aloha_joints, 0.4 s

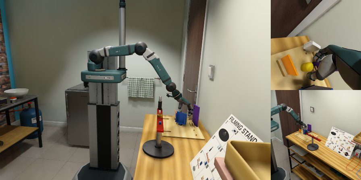R joints -88 72 73 -4 -24, 87 685 70, 25 7 -97, -29 96 -1, 49, tips 15 14 125, 24 78 126, 6 78 125. Torso joints 836. Base. Camera 1318 441 511, -97 -11 -21, -12 99 2
[-1.531, 1.264, 1.272, -0.078, -0.419, 0.51, 0.015, 0.014, 0.125, 0.024, 0.078, 0.126, 0.006, 0.078, 0.125, 0.836, 0.000, 0.000, 0.000]

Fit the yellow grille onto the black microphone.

[-1.531, 1.349, 1.206, -0.099, -0.419, 0.42, 0.015, 0.019, 0.125, 0.024, 0.075, 0.126, 0.006, 0.075, 0.125, 0.836, 0.000, 0.000, 0.000]
